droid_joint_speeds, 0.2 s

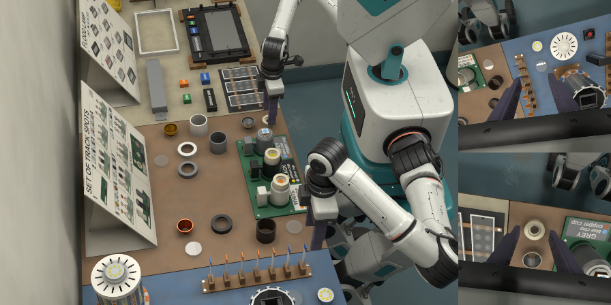R joints 116 64 -123 135 -89 75 -117, 318 -253 43, 0 0 -100, -9 100 0, 59. L joints 146 78 -110 117 -63 115 -137, 311 370 267, 0 0 -100, 0 100 0, 55. Torso joints 278. Base. Camera 571 1162 1422, -6 -67 -74, -100 9 0

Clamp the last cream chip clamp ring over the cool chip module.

[-0.13, -0.01, -0.06, -0.01, -0.16, -0.10, 0.03, 0.54, 0.00, 0.00, 0.00, 0.00, 0.00, 0.00, 0.00, 0.57, 0.000, 0.000, 0.000, 0.00]
